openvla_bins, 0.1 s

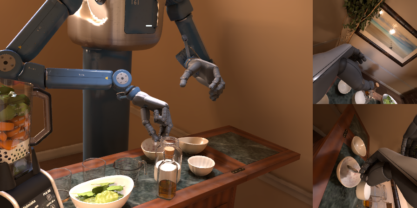R 10 135 1396, 16 97 -20, 96 -10 28, 0, tips 21 57 175, 34 73 178, 9 74 177, -14 60 80, -31 60 72. L 157 -70 1293, -38 56 -73, -92 -16 35, 91, tips 21 -10 176, 30 -122 178, 5 -122 178, -18 -123 173, -39 -126 155. Camera 1551, 6 -96 -29

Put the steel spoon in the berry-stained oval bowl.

128 134 130 128 128 128 0 128 128 128 128 128 128 128 128 128 128 128 128 128 128 128 128 128 128 128 128 128 169 128 128 128 128 128 128 128 128 128 128 128 128 128 128 128
